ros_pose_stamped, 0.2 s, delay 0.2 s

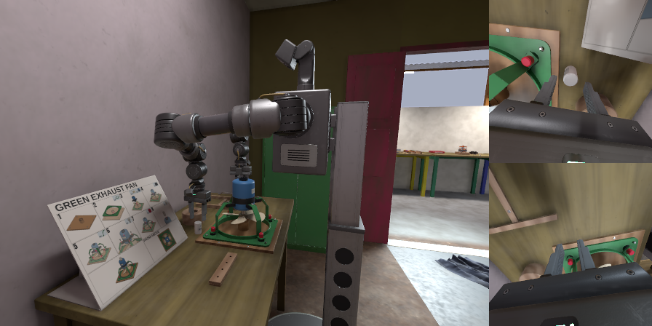R 398 -216 142, -2 7 -100, -99 -11 1, 27. L 481 93 76, 0 0 -100, 100 -5 0, 52. Base. Camera -50 950 459, 34 -93 -14, -94 -34 0
right_pose: {position: {x: 0.3979, y: -0.2158, z: 0.1416}, orientation: {x: -0.744, y: 0.668, z: 0.028, w: 0.020}}
right_gripper: {position: 0.0267}
left_pose: {position: {x: 0.4809, y: 0.0925, z: 0.0763}, orientation: {x: 0.726, y: 0.687, z: 0.002, w: 0.000}}
left_gripper: {position: 0.0517}
base: {forward: 0.0000, left: 0.0000, turn_left: 0.000}

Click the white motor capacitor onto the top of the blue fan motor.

right_pose: {position: {x: 0.3980, y: -0.2155, z: 0.1416}, orientation: {x: -0.744, y: 0.668, z: 0.028, w: 0.020}}
left_pose: {position: {x: 0.4814, y: 0.0936, z: 0.0405}, orientation: {x: 0.729, y: 0.685, z: 0.001, w: 0.000}}
base: {forward: -0.0002, left: 0.0000, turn_left: 0.000}
